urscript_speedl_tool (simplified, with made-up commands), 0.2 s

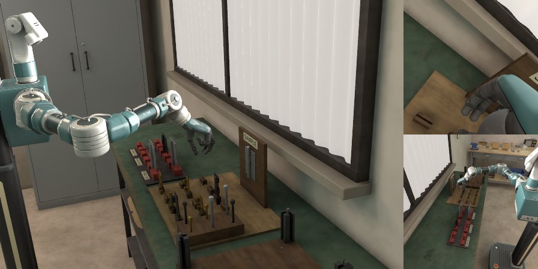R -37 553 1429, 1 100 0, 95 -1 31, 17, tips 15 31 125, 23 63 126, 6 63 126, -10 40 66, -21 39 59. Base. Camera 1490, -2 33 95, 100 6 0

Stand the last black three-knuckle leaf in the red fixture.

speedl(in_tool([-0.235, 0.029, 0.013, 0.00, -0.01, 0.00]), a=5)
rq_move(208)
set_thumb([0.000, 0.000, 0.000])
set_index([0.000, 0.000, 0.000])
set_middle([0.000, 0.000, 0.000])
set_ring([0.000, 0.000, 0.000])
set_little([0.000, 0.000, 0.000])
set_base([0.000, 0.000, 0.00])
